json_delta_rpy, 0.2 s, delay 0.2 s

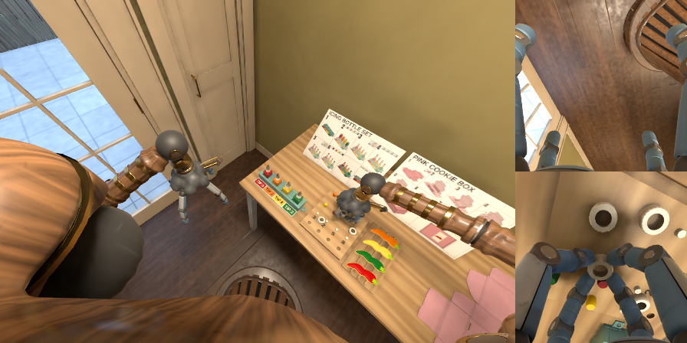R 562 -284 51, 0 -1 -100, -61 79 -1, 30, tips 0 -25 179, 24 0 179, -1 24 179, -25 0 179. L 365 339 268, -1 0 -100, 0 -100 0, 195, tips 0 110 179, 110 0 179, 0 -110 179, -110 0 179. Base. Camera 103 20 935, 53 16 -83, 29 -96 0

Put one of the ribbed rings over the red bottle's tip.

{"right": {"position": {"x": 10.3, "y": 37.0, "z": 21.9}, "rotation": {"roll": 0.1, "pitch": -0.1, "yaw": 7.8}, "grip": 0.07, "middle": {"middle_x": -0.8, "middle_y": -1.4, "middle_z": -0.5}, "ring": {"ring_x": 1.6, "ring_y": 0.0, "ring_z": -0.4}}, "left": {"position": {"x": -0.1, "y": -0.4, "z": 0.2}}}
